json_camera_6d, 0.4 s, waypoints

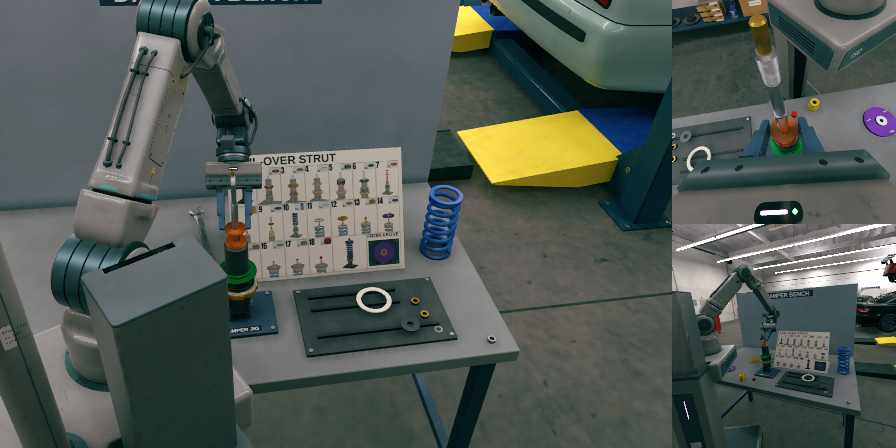R -201 -1 1262, 4 99 -12, -99 3 -13, 40. Base. Camera 1053, 6 -79 -62
{"arm": {"position": [-0.201, -0.001, 1.262], "rotation": [0.122, -0.122, -0.985, -0.992, 0.025, -0.126], "gripper": 0.040}, "base": [0.000, 0.000, 0.000]}

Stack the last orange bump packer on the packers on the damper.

{"arm": {"position": [-0.203, 0.019, 1.278], "rotation": [0.121, -0.118, -0.986, -0.992, 0.027, -0.125], "gripper": 0.035}, "base": [0.000, 0.000, 0.000]}
